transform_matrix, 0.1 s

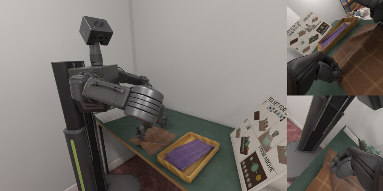R 275 -58 39, 0 0 -100, -72 70 0, 0, tips 16 36 102, 19 46 104, 5 35 104, -9 36 47, -18 35 43. L 401 90 36, 0 0 -100, -71 70 0, 0, tips 15 -34 103, 20 -45 104, 5 -37 105, -8 -36 47, -18 -35 43. Base. Camera 369 -721 483, -9 96 -27, 99 8 -6
right matrix: -0.699 -0.715 0.000 0.275 -0.715 0.699 -0.001 -0.058 0.001 -0.001 -1.000 0.039; gripper: 0.000; thumb: 0.016 0.036 0.102; index: 0.019 0.046 0.104; middle: 0.005 0.035 0.104; ring: -0.009 0.036 0.047; little: -0.018 0.035 0.043
left matrix: -0.700 -0.714 -0.002 0.401 -0.714 0.700 0.001 0.090 0.001 0.002 -1.000 0.036; gripper: 0.000; thumb: 0.015 -0.034 0.103; index: 0.020 -0.045 0.104; middle: 0.005 -0.037 0.105; ring: -0.008 -0.036 0.047; little: -0.018 -0.035 0.043
base: 0.000 0.000 0.000

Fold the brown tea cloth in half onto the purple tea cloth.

right matrix: -0.699 -0.715 0.000 0.275 -0.715 0.699 -0.004 -0.057 0.003 -0.003 -1.000 0.048; thumb: 0.016 0.058 0.091; index: 0.017 0.036 0.099; middle: 0.003 0.024 0.096; little: -0.018 0.034 0.043
left matrix: -0.700 -0.714 -0.006 0.401 -0.714 0.700 0.003 0.090 0.002 0.006 -1.000 0.046; thumb: 0.016 -0.059 0.090; index: 0.018 -0.035 0.099; middle: 0.003 -0.025 0.096; ring: -0.009 -0.035 0.047
